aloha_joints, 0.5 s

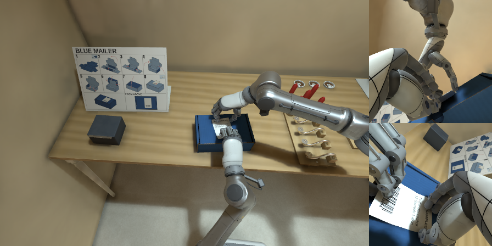R joints 77 17 -65 80 83 -57 -15, 647 185 91, 5 3 -100, 4 100 3, 38, tips 14 24 134, 25 78 136, 6 78 135, -12 79 132. L joints -3 12 -33 125 -59 -50 58, 550 174 107, 81 12 -58, -57 -9 -82, 15, tips 16 -35 134, 24 -66 135, 7 -66 135, -11 -67 131. Torso joints 597. Base. Camera 139 299 743, 58 7 -81, 10 -99 -1
[-0.056, 0.218, -0.574, 2.190, -1.037, -0.869, 1.006, 0.14, 0.016, -0.035, 0.134, 0.024, -0.066, 0.135, 0.007, -0.066, 0.135, -0.011, -0.067, 0.131, 1.344, 0.289, -1.136, 1.389, 1.446, -0.988, -0.270, 0.37, 0.014, 0.024, 0.134, 0.025, 0.078, 0.136, 0.006, 0.078, 0.135, -0.012, 0.079, 0.132, 0.597, 0.000, 0.000, 0.000]

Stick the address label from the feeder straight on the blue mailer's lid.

[-0.046, 0.222, -0.581, 2.168, -1.070, -0.882, 1.041, 0.15, 0.016, -0.034, 0.134, 0.024, -0.066, 0.135, 0.007, -0.066, 0.135, -0.011, -0.067, 0.131, 1.335, 0.299, -1.146, 1.410, 1.414, -0.978, -0.226, 0.41, 0.013, 0.018, 0.135, 0.024, 0.078, 0.136, 0.006, 0.078, 0.135, -0.012, 0.079, 0.132, 0.598, 0.000, 0.000, 0.000]
